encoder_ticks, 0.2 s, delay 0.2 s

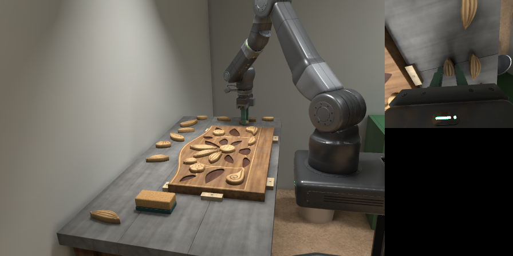R joints 45 47 84 0 48 -35, 385 -413 821, 0 0 -100, -17 -98 0, 29. Torso joints 412. Base. Camera 213 954 1259, 29 -90 -32, -96 -28 -7
2557,2586,3004,2049,2599,1652,29,412,0,0,2048

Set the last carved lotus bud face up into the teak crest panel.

2546,2543,3002,2049,2645,1669,19,412,0,0,2048
